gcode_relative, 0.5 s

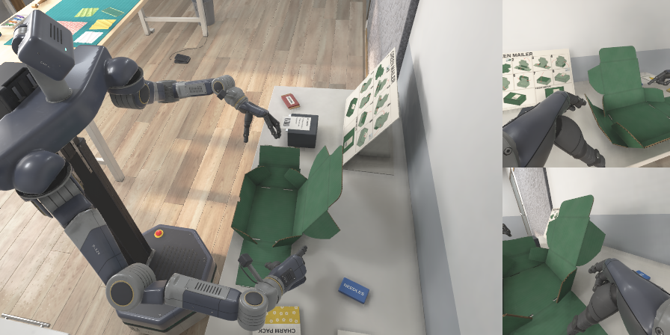R 652 -148 66, -19 66 -72, 84 49 22, 72, tips 15 -13 123, 15 105 124, 6 44 74, -10 40 66, -21 39 60. L 503 264 135, 23 -58 -78, -97 -7 -24, 96, tips 15 12 123, 21 -103 125, 4 -106 125, -13 -107 122, -28 -103 103. Base. Camera 726 -608 973, -20 64 -74, 97 21 -8

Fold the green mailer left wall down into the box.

T1 G91 G1 X0.0 Y-0.2 Z-0.5 A0.5 B-0.2 C-0.1 S72.1
T2 G91 G1 X-13.8 Y-17.2 Z-39.2 A-12.7 B7.4 C22.2 S96.0
